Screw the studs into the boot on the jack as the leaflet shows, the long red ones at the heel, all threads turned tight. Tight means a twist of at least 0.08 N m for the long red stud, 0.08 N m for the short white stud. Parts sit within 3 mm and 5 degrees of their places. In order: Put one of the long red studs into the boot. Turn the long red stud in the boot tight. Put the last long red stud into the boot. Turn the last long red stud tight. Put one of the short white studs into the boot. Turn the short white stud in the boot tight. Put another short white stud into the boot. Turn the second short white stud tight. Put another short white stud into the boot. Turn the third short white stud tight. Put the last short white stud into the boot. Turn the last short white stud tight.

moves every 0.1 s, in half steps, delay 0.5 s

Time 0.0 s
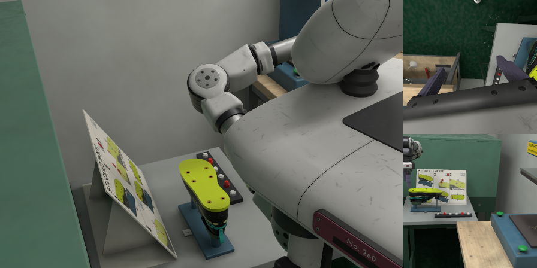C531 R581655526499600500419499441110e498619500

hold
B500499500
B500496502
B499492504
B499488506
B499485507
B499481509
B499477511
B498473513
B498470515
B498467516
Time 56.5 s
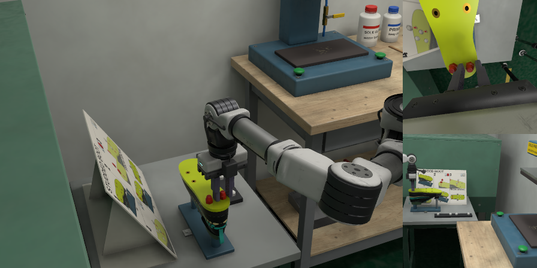C531 R504692497500600500583500555024e557632422

R500500500501372501500e501502499
R500500500500372500500e499502499
R500500500501372499500e499498501
R500500500501376499500e500506497
R500500500500396500500
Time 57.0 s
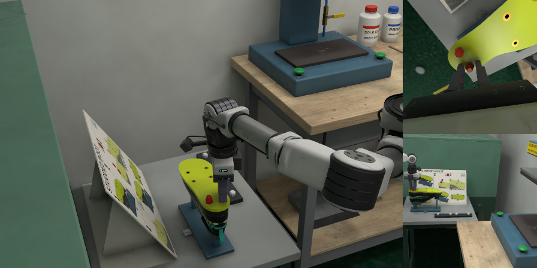C531 R504692497501600500487500599024e558627424

R500500500500422500476
R500498500500450500500e501488504
R500500500500470500500
R500500500500486500500
hold
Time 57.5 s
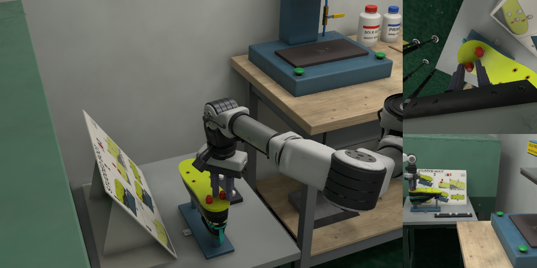C531 R504692497500600501406500533024e558626424

hold
hold
hold
hold
R500500500500550500500
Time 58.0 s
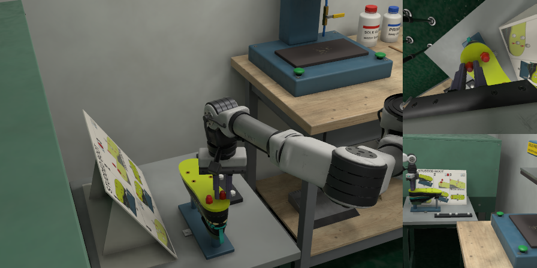C531 R504692497500600500400500500015e558625424

R500500500500600500500
R500500500500626500500
R500500500500626500500
R500500500499628501500
R499500499499628501500
R499500499499628501500e492536497
R499500499499628501500
R499500499499628501500
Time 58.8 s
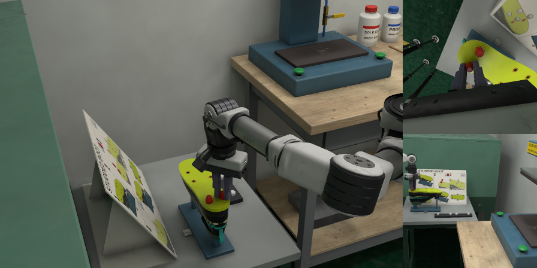C531 R504692497500600500415500552015e557629423

R499500499499628501500
R499500499499628501500
R499500499499628501500
R500500500499628501500
R500500500499628501500
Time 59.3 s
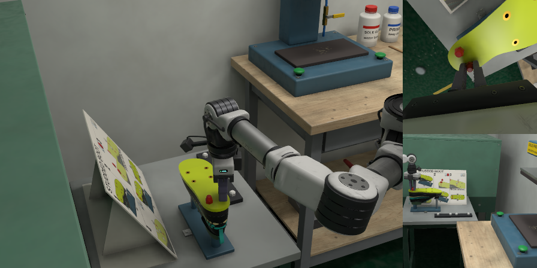C531 R504692497500600500510500600015e555638422

R500500500499628501500
R500500500499628501500e503496497
R500500500499630501500
R500500500500630500500
R500500500500628500500
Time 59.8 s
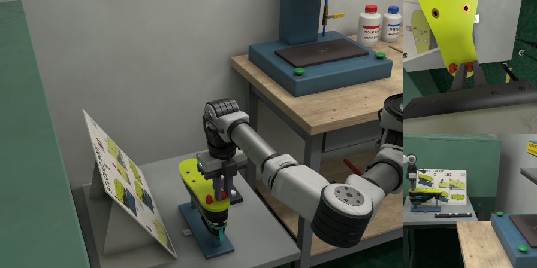C531 R504692497500600500594500534015e554644421

R500500500500628500500e503494497
R500500500499628501500e506478497
R500500500499624501500
R500500500500604500500
R501500499500578500510
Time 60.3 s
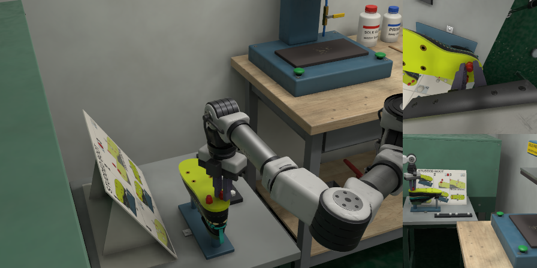C531 R504692497500600500579500438015e554646421

R501500499500550500509
R501500499500530500500
R501500499500514500500
hold
hold
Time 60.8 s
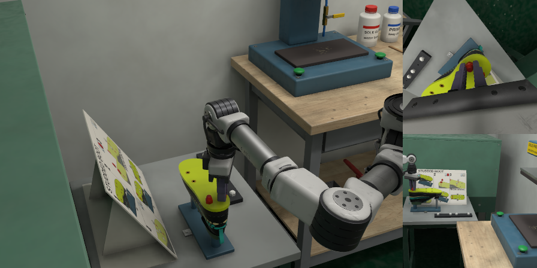C531 R504692497500600501474501404015e554646421

hold
hold
hold
R499500501500450500500
R499500501500400500500
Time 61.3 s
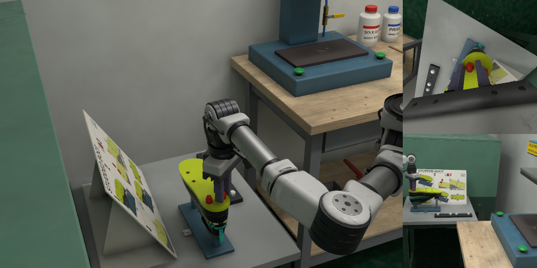C531 R504692497500600501450501414024e554648421

R500500500500374500500
R500500500500374500500
R500500500501372499500
R500500500501372499500
R500500500500372500500
R500498500500372500500
R500500500500372500500
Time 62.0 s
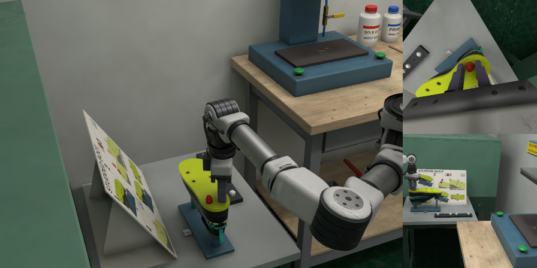C531 R504692497500600500502500400024e554644421

R500500500501372501500
R500500500501372501500
R500500500503372500500
R500500500501372499500
R500500500501372499500
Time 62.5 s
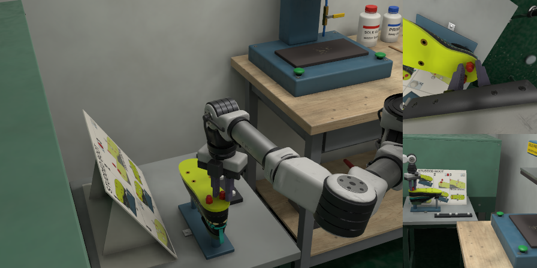C531 R504692497500600499586500448024e555637422

R500500500500372500500
R500498500500372500500e501494501
R500498500500372500500
R499500501501372501500e497514497
R500500500500372500500e499506499
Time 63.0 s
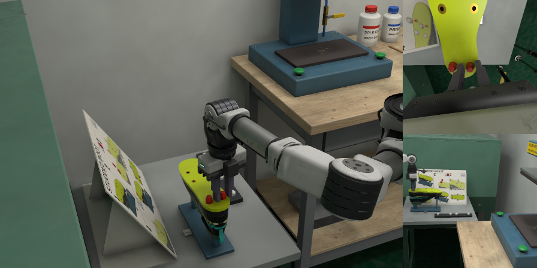C531 R504692497500600500577500564024e557629423

R501502501501372499500e500502500
R500500500500372500500e499500501
R500500500500376500500
R500500500500396500500e503486503
R500500500500422500476
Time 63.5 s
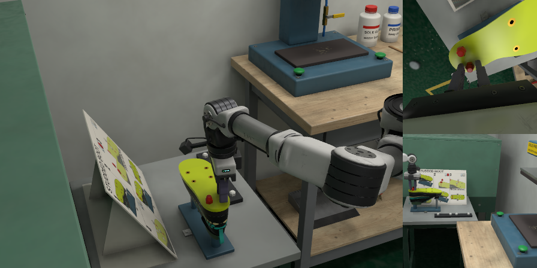C531 R504692497500600500476500597024e558625424

R500500500500450500500
R500500500500470500500
R500500500500486500500
hold
hold
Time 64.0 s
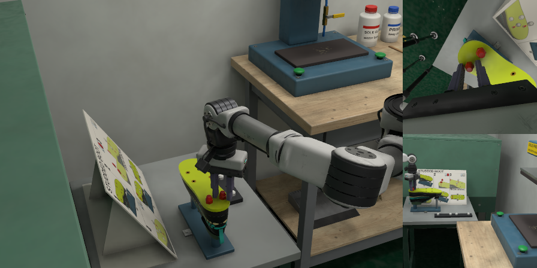C531 R504692497500600500406500533024e558625424

hold
hold
R500500500500550500500
R500500500500600500500
R500500500500626500500
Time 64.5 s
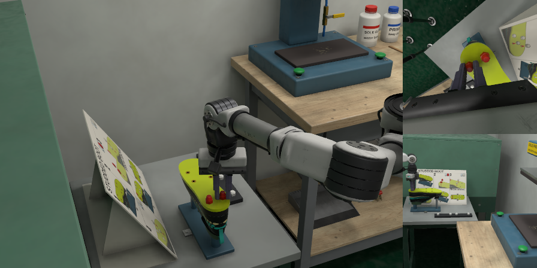C531 R504692497500600500400500500015e559622425

R499500499500626500500
R499500499500626500500
R499500499500628500500e490538495
R499500499499628501500
R499500499499628501500
R499500499499628501500
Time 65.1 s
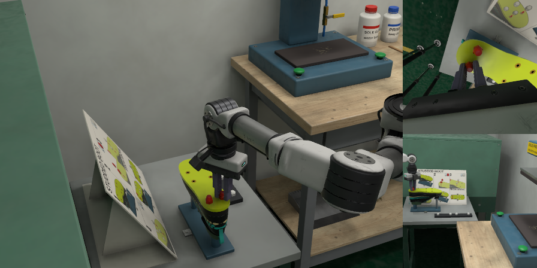C531 R504692497500600500415500553015e558627423

R497500500500628500500
R497500500499628501500
R497500500499628501500
R499500499500628500500
R500500500500628500500
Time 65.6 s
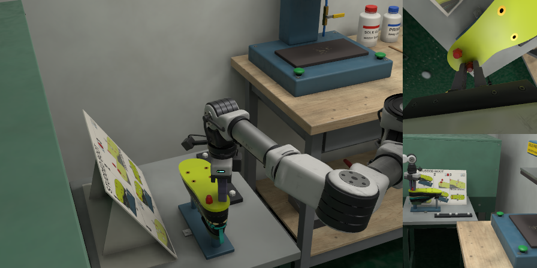C531 R505692497500600500510500600015e556636422

R500500500499628501500
R500500500500630500500e496530498
R500500500500630500500e499504501
R500500500499628501500e503486500
R500500500499628501500
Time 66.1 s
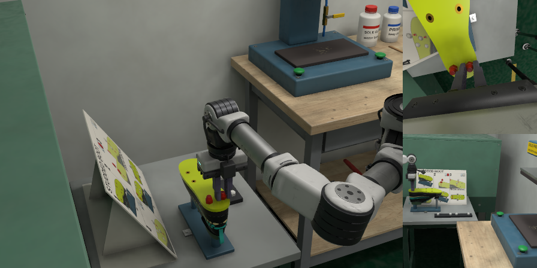C531 R504692497500600500597500524015e554642421

R500500500500628500500
R500500500500628500500
R500500500500624500500e503484500
R501500499500604500500
R501500499499578501510
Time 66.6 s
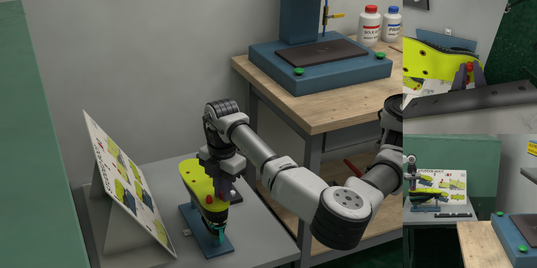C531 R504692497500600500571500430015e554645421

R501500499500550500509
R501500499500530500500
R500500500500514500500
hold
R500500500
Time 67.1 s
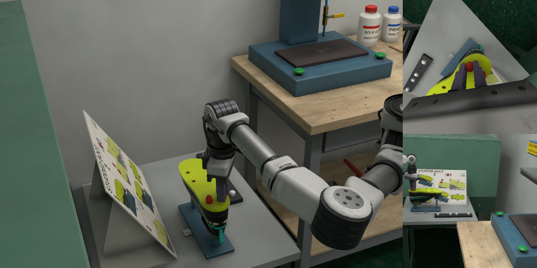C531 R504692497500600501468501405015e554645421

hold
hold
hold
hold
R500500500500450500500
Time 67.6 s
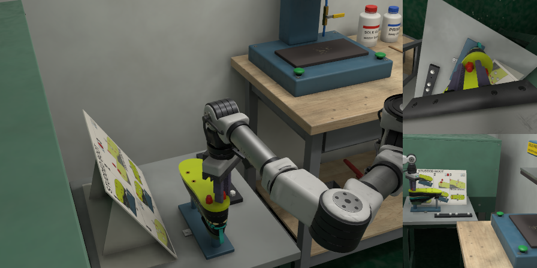C531 R504692497500600500450501414024e554646421

R500500500500400500500
R500500500500374500500
R500500500500374500500
R499500501500372500500
R499500501501372499500
R500500500503372500500
R500500500501372501500
